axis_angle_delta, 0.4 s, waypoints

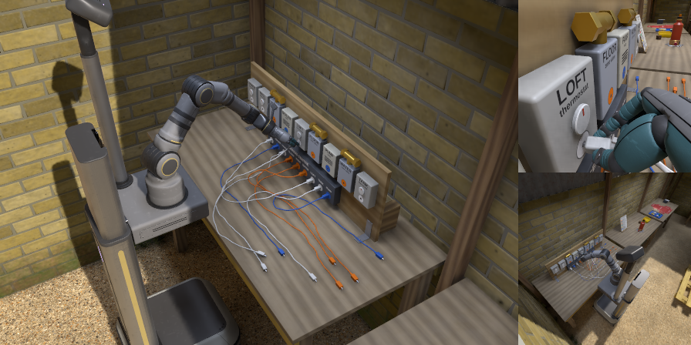R 600 -1 181, 72 -2 -69, -1 -100 1, 0, tips 5 30 102, 13 49 106, 6 37 53. Base. Camera -299 -1315 1318, 38 68 -63, 87 -49 -1

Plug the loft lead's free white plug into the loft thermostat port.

position: -1.0 0.4 -0.2; rotation: 0.05 -0.99 0.15 5.4; gripper: 0.3; thumb: 0.0 -0.2 0.0; index: 0.0 0.1 0.0; middle: 0.0 0.0 0.0
base: 0.0 0.0 0.0
